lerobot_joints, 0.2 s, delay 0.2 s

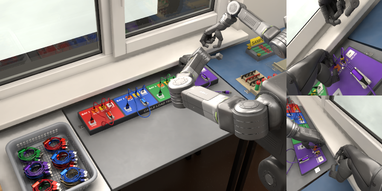R joints 77 12 -28 27 60 -80 -28, 671 -173 119, -29 18 -94, 79 59 -13, 9, tips 18 30 106, 17 64 108, 6 43 74, -10 40 66, -21 39 59. L joints 74 6 -84 60 35 -52 52, 654 -38 35, 13 0 -99, -95 28 -12, 9, tips 18 -30 106, 18 -64 108, 7 -44 74, -10 -41 66, -21 -39 59. Torso joints 243. Base. Camera -462 888 1160, 64 -38 -67, -51 -86 0
{"right_j1.pos": 77.1, "right_j2.pos": 11.7, "right_j3.pos": -27.9, "right_j4.pos": 27.5, "right_j5.pos": 60.1, "right_j6.pos": -80.3, "right_j7.pos": -28.5, "right_grip.pos": 10, "right_thumb_x.pos": 17.6, "right_thumb_y.pos": 29.5, "right_thumb_z.pos": 106.3, "right_index_x.pos": 17.5, "right_index_y.pos": 64.5, "right_index_z.pos": 108.1, "right_middle_x.pos": 6.5, "right_middle_y.pos": 43.2, "right_middle_z.pos": 73.8, "right_ring_x.pos": -10.0, "right_ring_y.pos": 40.2, "right_ring_z.pos": 66.3, "right_little_x.pos": -21.5, "right_little_y.pos": 39.3, "right_little_z.pos": 59.1, "left_j1.pos": 74.0, "left_j2.pos": 6.1, "left_j3.pos": -84.4, "left_j4.pos": 60.2, "left_j5.pos": 35.2, "left_j6.pos": -51.6, "left_j7.pos": 51.7, "left_grip.pos": 10, "left_thumb_x.pos": 17.7, "left_thumb_y.pos": -29.8, "left_thumb_z.pos": 106.1, "left_index_x.pos": 17.8, "left_index_y.pos": -64.4, "left_index_z.pos": 108.0, "left_middle_x.pos": 6.6, "left_middle_y.pos": -43.8, "left_middle_z.pos": 73.7, "left_ring_x.pos": -10.1, "left_ring_y.pos": -40.7, "left_ring_z.pos": 65.8, "left_little_x.pos": -21.2, "left_little_y.pos": -39.2, "left_little_z.pos": 59.4, "t1.pos": 243.3, "forward.pos": 0.0, "left.pos": 0.0, "turn_left.pos": 0.0}

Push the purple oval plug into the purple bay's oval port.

{"right_j1.pos": 77.1, "right_j2.pos": 11.7, "right_j3.pos": -27.9, "right_j4.pos": 27.5, "right_j5.pos": 60.1, "right_j6.pos": -80.3, "right_j7.pos": -28.5, "right_grip.pos": 10, "right_thumb_x.pos": 17.6, "right_thumb_y.pos": 30.0, "right_thumb_z.pos": 106.3, "right_index_x.pos": 17.4, "right_index_y.pos": 64.3, "right_index_z.pos": 107.2, "right_middle_x.pos": 6.5, "right_middle_y.pos": 43.3, "right_middle_z.pos": 74.0, "right_ring_x.pos": -10.0, "right_ring_y.pos": 40.2, "right_ring_z.pos": 66.4, "right_little_x.pos": -21.3, "right_little_y.pos": 39.3, "right_little_z.pos": 59.2, "left_j1.pos": 73.9, "left_j2.pos": 5.1, "left_j3.pos": -84.3, "left_j4.pos": 59.0, "left_j5.pos": 35.7, "left_j6.pos": -51.7, "left_j7.pos": 51.2, "left_grip.pos": 10, "left_thumb_x.pos": 17.6, "left_thumb_y.pos": -29.6, "left_thumb_z.pos": 106.1, "left_index_x.pos": 17.7, "left_index_y.pos": -64.5, "left_index_z.pos": 108.0, "left_middle_x.pos": 6.5, "left_middle_y.pos": -43.9, "left_middle_z.pos": 73.5, "left_ring_x.pos": -10.1, "left_ring_y.pos": -40.2, "left_ring_z.pos": 65.3, "left_little_x.pos": -21.6, "left_little_y.pos": -39.5, "left_little_z.pos": 59.3, "t1.pos": 243.3, "forward.pos": 0.0, "left.pos": 0.1, "turn_left.pos": 0.0}
